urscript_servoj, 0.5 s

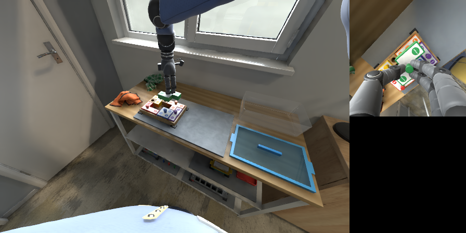R joints 126 -1 -114 93 -64 35 -26, 696 197 168, -1 -1 -100, -86 -50 2, 8, tips 0 -15 176, 15 15 178, -15 14 178. Torso joints 487. Camera 134 19 544, 68 17 -71, 25 -97 0
servoj([2.2034, -0.0167, -1.9961, 1.6314, -1.1123, 0.6143, -0.4488])
rq_move(242)
set_thumb([0.000, -0.015, 0.176])
set_index([0.015, 0.015, 0.178])
set_middle([-0.015, 0.014, 0.178])
set_torso([0.487])

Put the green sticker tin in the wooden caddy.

servoj([2.1425, -0.1062, -1.9912, 1.5935, -1.0748, 0.5618, -0.3880])
rq_move(255)
set_thumb([0.000, -0.005, 0.172])
set_index([0.015, 0.007, 0.175])
set_middle([-0.015, 0.006, 0.175])
